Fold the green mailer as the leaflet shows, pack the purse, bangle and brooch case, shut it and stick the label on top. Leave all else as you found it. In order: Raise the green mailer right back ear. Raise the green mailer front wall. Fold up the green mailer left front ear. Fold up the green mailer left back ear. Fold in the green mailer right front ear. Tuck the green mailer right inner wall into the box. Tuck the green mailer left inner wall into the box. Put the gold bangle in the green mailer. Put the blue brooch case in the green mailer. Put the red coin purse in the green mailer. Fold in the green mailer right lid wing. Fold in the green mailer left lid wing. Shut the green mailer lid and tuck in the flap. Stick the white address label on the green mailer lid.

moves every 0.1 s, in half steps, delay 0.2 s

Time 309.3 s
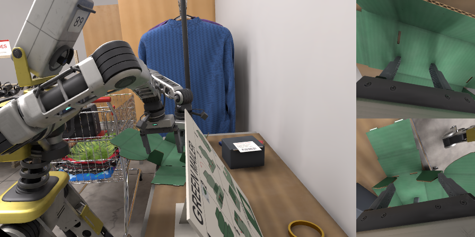C515 R481586462513599510404510524105e467505390 L497600500492600502478500402070e453525547

R539518491502500513500
R528524494503500520475
R517524497
R510522498499500501468
R503524500499500499500
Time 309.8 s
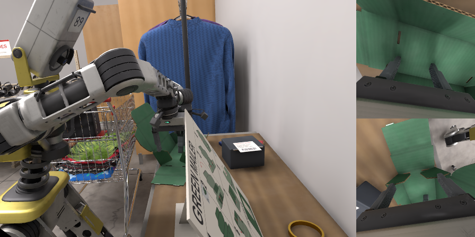C515 R490585459506599512403503525086e469511387 L497600500492600502478501402070e453524547

R503524500500500500480
R503526500e500500506
R504522499497500500487e499498507
R504522499497500503500
R504518501500500506500
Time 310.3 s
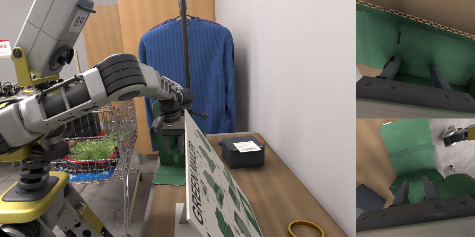C515 R491587459505599513403502525034e469511387 L497600500492600502478501402070e453524547

R504518501
hold
hold
R506524500 L499504501489504509484
R506530500 L500468503479504513460
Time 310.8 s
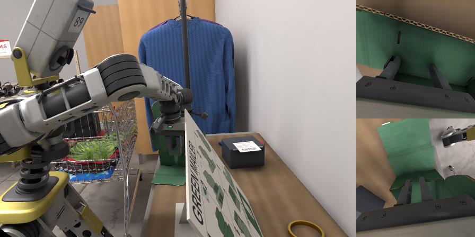C515 R490588459504599513403500525020e470512387 L497600500492600502478501402070e453525548

R504530499 L513430504483504509471e486476509
L529406514496502504470
L549416522
R504526499 L567438528
R506526506 L584470534
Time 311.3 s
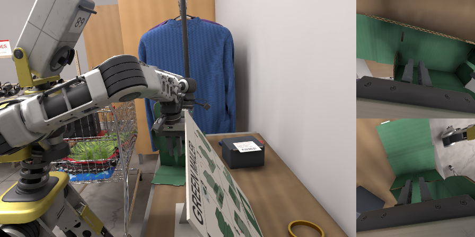C515 R491589460503599513403500525019e470513387 L499588501486599493476490403000e451521549

R507526513 L594498538501500501500
L590524539
R504528501 L580542535503500500500
L550570523
L517592514
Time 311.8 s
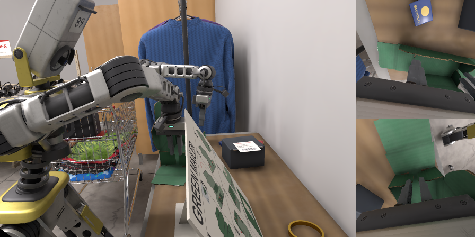C515 R491589462503599513403500525019e470513389 L520580510484599494476490403000e460522536

L482568519
L454524525
L439498511
L438498487e461472552
L450500463e479476524
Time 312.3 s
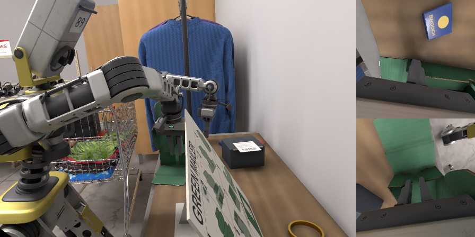C515 R491589462503599513403500525019e470513389 L521594516485599495476491403000e461529538

L466500448e494490506
L489502445e511498486
L507504446
L515506459
L514504477
